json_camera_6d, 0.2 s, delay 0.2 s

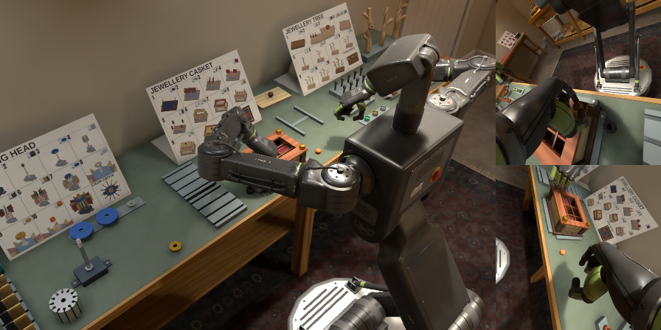R 367 -162 1670, 0 73 68, -100 1 -2, 16, tips 17 25 107, 17 69 108, 7 43 74, -10 40 66, -22 39 60. L 59 20 1542, 0 75 66, -99 -8 9, 7, tips 22 -32 107, 18 -63 108, 7 -45 63, -10 -43 56, -22 -42 51. Base. Camera 1125, -1 -75 -67
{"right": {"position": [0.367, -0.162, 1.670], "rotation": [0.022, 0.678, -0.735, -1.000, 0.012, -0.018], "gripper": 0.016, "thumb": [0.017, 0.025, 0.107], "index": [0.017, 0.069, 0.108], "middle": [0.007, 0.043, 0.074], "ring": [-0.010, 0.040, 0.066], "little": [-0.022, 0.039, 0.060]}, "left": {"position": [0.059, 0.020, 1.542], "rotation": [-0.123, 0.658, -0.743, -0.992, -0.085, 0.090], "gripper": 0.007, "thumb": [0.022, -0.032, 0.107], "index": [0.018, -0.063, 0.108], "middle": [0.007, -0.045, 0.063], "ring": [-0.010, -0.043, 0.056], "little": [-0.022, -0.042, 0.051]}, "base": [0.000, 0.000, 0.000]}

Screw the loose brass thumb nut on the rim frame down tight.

{"right": {"position": [0.367, -0.162, 1.670], "rotation": [0.022, 0.678, -0.735, -1.000, 0.012, -0.018], "gripper": 0.016, "thumb": [0.017, 0.025, 0.107], "index": [0.017, 0.069, 0.108], "middle": [0.007, 0.043, 0.074], "ring": [-0.010, 0.040, 0.065], "little": [-0.021, 0.039, 0.060]}, "left": {"position": [0.058, 0.020, 1.543], "rotation": [-0.260, 0.637, -0.726, -0.966, -0.174, 0.192], "gripper": 0.000, "thumb": [0.016, -0.047, 0.099], "index": [0.021, -0.046, 0.098], "middle": [0.007, -0.045, 0.063], "ring": [-0.010, -0.044, 0.056], "little": [-0.021, -0.041, 0.051]}, "base": [0.000, 0.000, 0.000]}
